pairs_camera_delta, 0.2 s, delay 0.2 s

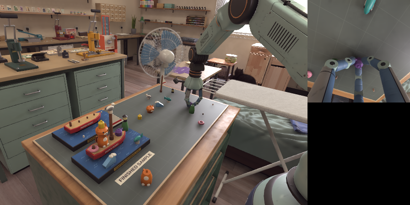R 192 5 936, -6 90 43, 64 -30 71, 16, tips 0 -16 146, 12 8 145, -14 7 146. Base. Camera 433, 6 -90 -44

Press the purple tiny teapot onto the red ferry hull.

position x=-11 y=-9 z=-10 rotation rx=+0.2 ry=-2.7 rz=-1.3 grip=-2 thumb thumb_x=+0 thumb_y=+24 thumb_z=-14 index index_x=-28 index_y=-18 index_z=-22 middle middle_x=+31 middle_y=-16 middle_z=-23 | base forward=+0 left=+0 turn_left=+0.0
